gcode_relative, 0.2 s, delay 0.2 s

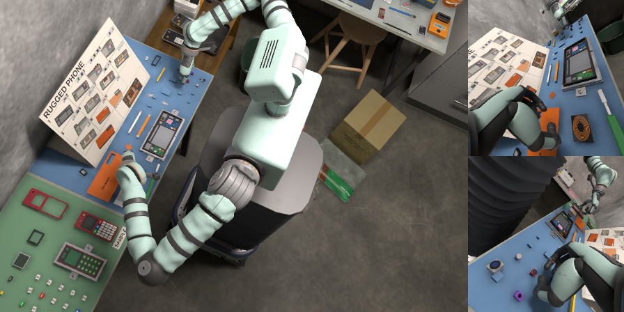R 363 -234 825, 0 -7 -100, -3 100 -7, 6, tips 15 26 90, 15 52 92, 6 36 62. L 374 195 863, -1 0 -100, -65 76 0, 14, tips 14 -21 91, 14 -58 92, 5 -36 62. Base. Camera 80 625 2297, -1 -40 -92, -91 -38 17

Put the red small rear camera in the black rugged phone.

T1 G91 G1 X-2.9 Y0.0 Z-6.1 A0.0 B0.0 C-0.8 S5.1
T2 G91 G1 X0.0 Y0.0 Z0.0 A0.0 B0.0 C0.0 S13.7
